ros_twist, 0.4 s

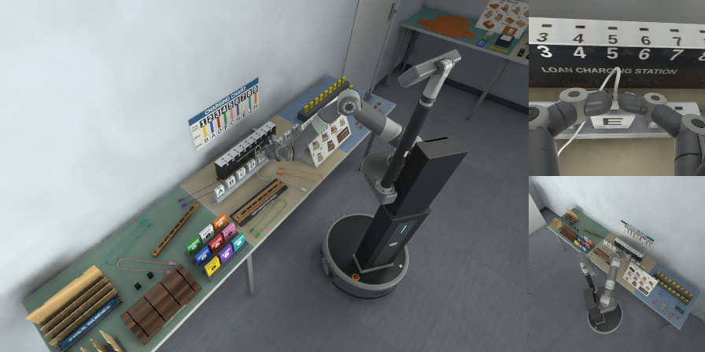R 471 653 131, 73 44 -52, 53 -85 2, 5, tips 0 -17 158, 30 120 161, 0 11 161, -30 120 161. Base. Camera -813 937 1442, 63 -15 -76, -23 -97 0

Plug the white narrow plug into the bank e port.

twist: {linear: {x: 0.001, y: -0.002, z: -0.002}, angular: {x: -0.39, y: 0.54, z: -0.01}}
gripper: {position: 0.000}
thumb: {thumb_x: 0.000, thumb_y: 0.000, thumb_z: 0.000}
index: {index_x: 0.000, index_y: 0.000, index_z: 0.000}
middle: {middle_x: 0.000, middle_y: 0.000, middle_z: 0.000}
ring: {ring_x: 0.000, ring_y: 0.000, ring_z: 0.000}
cmd_vel: {linear: {x: 0.000, y: 0.000}, angular: {z: 0.000}}
